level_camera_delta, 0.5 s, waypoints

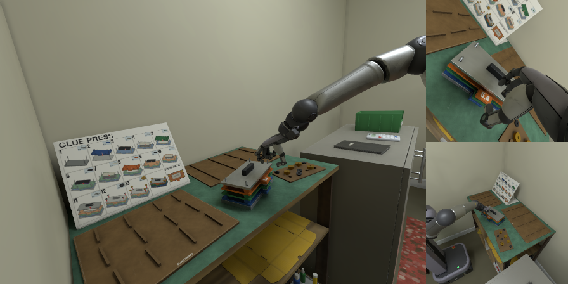R 167 243 597, -5 100 -4, -75 -1 67, 27, tips 13 12 92, 13 67 92, 5 37 63, -8 34 56. Base. Camera 366, -2 24 97, 100 10 0

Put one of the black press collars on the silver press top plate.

R549525611503534496490t500506499i500493500m500500499r500500500 B500500500
